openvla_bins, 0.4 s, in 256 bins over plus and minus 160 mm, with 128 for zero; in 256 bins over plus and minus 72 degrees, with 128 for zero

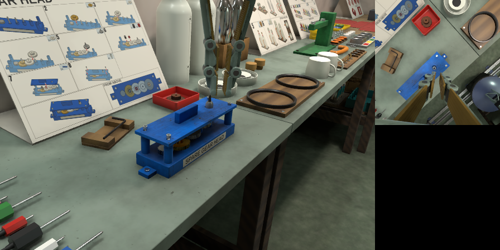R 64 -83 659, -4 91 42, 100 2 5, 14. Base. Camera 331, 4 -91 -42

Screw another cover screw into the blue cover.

114 135 111 130 72 102 21 128 128 128
